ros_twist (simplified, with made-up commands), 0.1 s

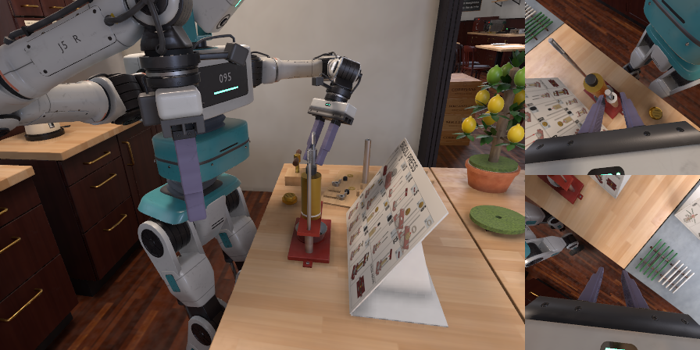R 400 -395 349, 0 0 -100, 77 -64 0, 42. L 347 114 228, -16 -48 -86, -95 32 0, 36. Base. Camera 720 -680 571, -52 75 -41, 83 55 -6

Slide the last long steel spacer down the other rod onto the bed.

right_twist: {linear: {x: 0.000, y: 0.000, z: 0.000}, angular: {x: 0.00, y: 0.00, z: 0.00}}
right_gripper: {position: 0.042}
left_twist: {linear: {x: 0.007, y: 0.040, z: 0.063}, angular: {x: 0.00, y: 0.00, z: 0.00}}
left_gripper: {position: 0.036}
cmd_vel: {linear: {x: 0.000, y: 0.000}, angular: {z: 0.00}}
